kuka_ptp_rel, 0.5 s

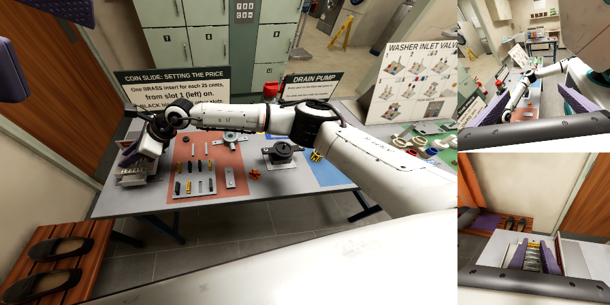R joints 74 5 -86 76 -89 38 -21, 487 235 67, 9 80 -60, 99 -11 1, 31. L joints 76 41 -13 123 -60 87 9, 292 71 427, 7 -89 -45, -100 -9 2, 128. Torso joints 369. Base. Head -13 52. Camera 141 -18 452, 61 -13 -78, -22 -98 0

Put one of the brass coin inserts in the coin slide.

R: PTP_REL {A1 2.30, A2 1.08, A3 0.88, A4 2.61, A5 -0.01, A6 1.32, A7 2.59}
R: GRIP(0.0)
L: PTP_REL {A1 0.73, A2 -0.22, A3 -0.33, A4 0.38, A5 -0.10, A6 -0.20, A7 0.76}
